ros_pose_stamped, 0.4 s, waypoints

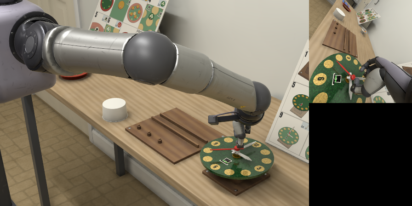R 428 -359 99, 2 3 -100, 62 78 4, 12, tips 14 22 91, 15 57 92, 5 36 63, -8 34 55. Base. Camera -325 -1058 747, 52 72 -47, 80 -60 -4
pose: {position: {x: 0.4278, y: -0.3588, z: 0.0992}, orientation: {x: 0.331, y: 0.943, z: 0.020, w: 0.006}}
gripper: {position: 0.0119}
thumb: {thumb_x: 0.0145, thumb_y: 0.0220, thumb_z: 0.0909}
index: {index_x: 0.0145, index_y: 0.0568, index_z: 0.0921}
middle: {middle_x: 0.0054, middle_y: 0.0361, middle_z: 0.0626}
ring: {ring_x: -0.0081, ring_y: 0.0340, ring_z: 0.0550}
base: {forward: 0.0000, left: 0.0000, turn_left: 0.000}

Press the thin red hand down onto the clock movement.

pose: {position: {x: 0.4058, y: -0.3547, z: 0.1492}, orientation: {x: 0.334, y: 0.942, z: 0.018, w: 0.010}}
gripper: {position: 0.0408}
thumb: {thumb_x: 0.0125, thumb_y: 0.0030, thumb_z: 0.0979}
index: {index_x: 0.0125, index_y: 0.0768, index_z: 0.0991}
middle: {middle_x: 0.0054, middle_y: 0.0362, middle_z: 0.0627}
ring: {ring_x: -0.0080, ring_y: 0.0340, ring_z: 0.0551}
base: {forward: 0.0000, left: 0.0001, turn_left: 0.000}
